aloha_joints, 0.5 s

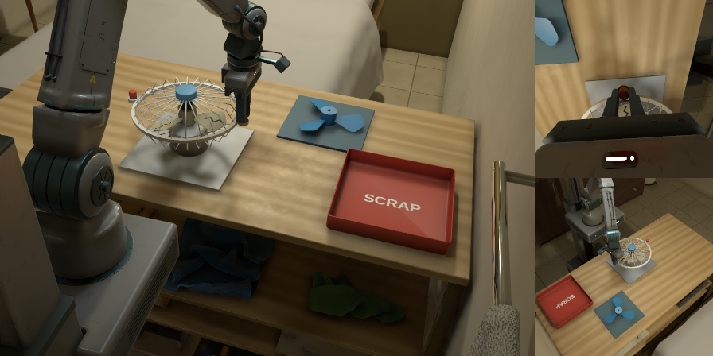R joints 2 25 -23 112 14 45 60, 492 -162 137, 1 0 -100, -100 5 -1, 17. Torso joints 500. Base. Camera -529 -448 816, 76 17 -63, 24 -97 4
[0.028, 0.441, -0.408, 1.951, 0.244, 0.790, 1.046, 0.16, 0.500, 0.000, 0.000, 0.000]

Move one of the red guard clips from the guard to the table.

[0.019, 0.404, -0.425, 1.916, 0.218, 0.862, 1.063, 0.00, 0.500, 0.000, 0.000, 0.000]
